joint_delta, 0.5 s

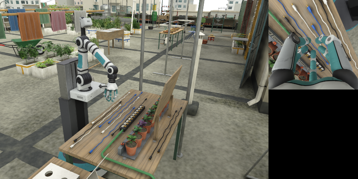R joints 14 -3 124 -11 57 -98, 436 -134 222, 0 -16 -99, 0 99 -16, 31, tips 0 -24 146, 22 -7 146, 14 19 146, -14 19 146, -22 -7 146. Torso joints 647. Base. Camera 1239 -1428 983, -38 83 -40, 91 42 3

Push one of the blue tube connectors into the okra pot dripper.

R500496497501507498501i500500501m500500501r500500501l500500501 T447 B500500500
